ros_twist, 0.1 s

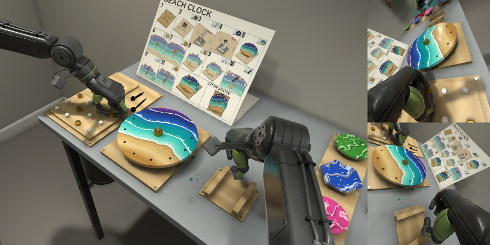R 553 -125 78, 0 0 -100, 50 86 0, 10, tips 17 29 106, 17 65 107, 6 43 74, -10 40 66, -22 39 60. L 435 253 9, -1 1 -100, -70 72 1, 4, tips 18 -32 106, 18 -60 107, 6 -44 72, -10 -40 64, -21 -39 58. Base. Camera 204 -349 571, 48 56 -68, 79 -61 6

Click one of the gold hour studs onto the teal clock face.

right_twist: {linear: {x: 0.000, y: 0.000, z: 0.000}, angular: {x: 0.00, y: 0.00, z: 0.00}}
right_gripper: {position: 0.010}
right_thumb: {thumb_x: 0.000, thumb_y: 0.000, thumb_z: 0.000}
right_index: {index_x: 0.000, index_y: 0.000, index_z: 0.000}
right_middle: {middle_x: 0.000, middle_y: 0.000, middle_z: 0.000}
right_ring: {ring_x: 0.000, ring_y: 0.000, ring_z: 0.000}
right_little: {little_x: 0.000, little_y: 0.000, little_z: 0.000}
left_twist: {linear: {x: 0.008, y: 0.001, z: 0.109}, angular: {x: 0.00, y: 0.00, z: 0.00}}
left_gripper: {position: 0.000}
left_thumb: {thumb_x: 0.000, thumb_y: 0.000, thumb_z: 0.000}
left_index: {index_x: 0.000, index_y: 0.000, index_z: 0.000}
left_middle: {middle_x: 0.001, middle_y: -0.001, middle_z: -0.022}
left_ring: {ring_x: 0.000, ring_y: 0.001, ring_z: -0.013}
left_little: {little_x: 0.001, little_y: 0.000, little_z: -0.013}
cmd_vel: {linear: {x: 0.000, y: 0.000}, angular: {z: 0.00}}
